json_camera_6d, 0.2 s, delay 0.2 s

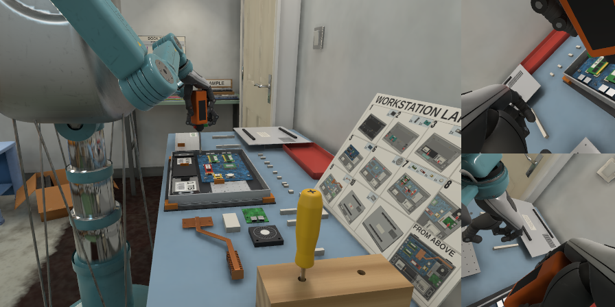R -103 -140 1021, 2 95 32, 78 -21 59, 36, tips 16 20 124, 21 71 125, 4 71 125. L -108 -99 1176, 0 96 30, -100 2 -7, 28, tips 16 -17 107, 16 -77 107, 6 -44 74. Base. Camera 348, 0 -95 -30
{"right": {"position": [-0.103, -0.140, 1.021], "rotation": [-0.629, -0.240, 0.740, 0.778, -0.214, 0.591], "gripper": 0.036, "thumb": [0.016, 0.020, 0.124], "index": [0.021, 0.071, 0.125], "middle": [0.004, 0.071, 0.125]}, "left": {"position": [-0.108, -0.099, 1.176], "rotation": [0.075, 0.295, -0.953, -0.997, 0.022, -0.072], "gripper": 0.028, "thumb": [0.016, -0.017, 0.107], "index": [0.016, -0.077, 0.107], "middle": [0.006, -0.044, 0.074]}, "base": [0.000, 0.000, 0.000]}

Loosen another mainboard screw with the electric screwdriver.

{"right": {"position": [-0.103, -0.140, 1.020], "rotation": [-0.628, -0.236, 0.742, 0.778, -0.210, 0.592], "gripper": 0.021, "thumb": [0.018, 0.049, 0.116], "index": [0.020, 0.051, 0.119], "middle": [0.004, 0.061, 0.122]}, "left": {"position": [-0.108, -0.099, 1.176], "rotation": [0.076, 0.294, -0.953, -0.997, 0.022, -0.072], "gripper": 0.028, "thumb": [0.016, -0.017, 0.107], "index": [0.016, -0.076, 0.108], "middle": [0.006, -0.044, 0.074]}, "base": [0.000, 0.000, 0.000]}
